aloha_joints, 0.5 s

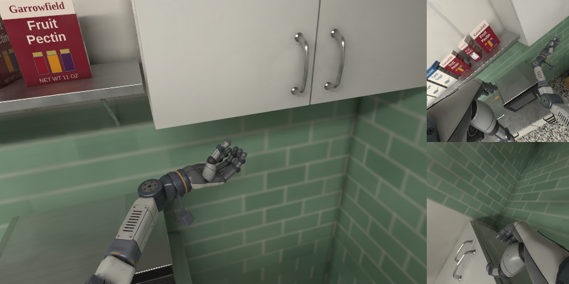R joints 60 -5 43 48 49 47 96, 581 -489 1449, 11 -73 68, 32 -62 -72, 55, tips 15 12 124, 21 82 125, 4 82 125, -12 83 122, -27 84 109. L joints 161 5 -80 63 -63 115 -113, 264 -31 1724, 0 0 -100, -100 0 0, 96, tips 15 12 123, 21 -106 124, 4 -106 125, -12 -107 122, -28 -104 102. Torso joints 902. Camera -24 -296 1810, 86 -20 -47, -26 -96 -6
[2.809, 0.092, -1.397, 1.098, -1.104, 2.010, -1.975, 1.00, 0.015, 0.012, 0.123, 0.021, -0.106, 0.124, 0.004, -0.106, 0.125, -0.012, -0.107, 0.122, -0.028, -0.104, 0.102, 1.044, -0.094, 0.745, 0.846, 0.857, 0.814, 1.675, 0.58, 0.015, 0.012, 0.124, 0.021, 0.082, 0.125, 0.004, 0.082, 0.125, -0.012, 0.083, 0.122, -0.027, 0.084, 0.109, 0.902]

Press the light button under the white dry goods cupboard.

[2.808, 0.094, -1.397, 1.102, -1.104, 2.009, -1.973, 1.00, 0.015, 0.012, 0.123, 0.021, -0.106, 0.124, 0.004, -0.106, 0.125, -0.012, -0.107, 0.122, -0.028, -0.104, 0.102, 0.948, 0.026, 0.367, 0.660, 0.820, 0.745, 1.616, 0.58, 0.015, 0.012, 0.124, 0.021, 0.083, 0.125, 0.004, 0.082, 0.125, -0.012, 0.083, 0.122, -0.027, 0.085, 0.109, 0.902]
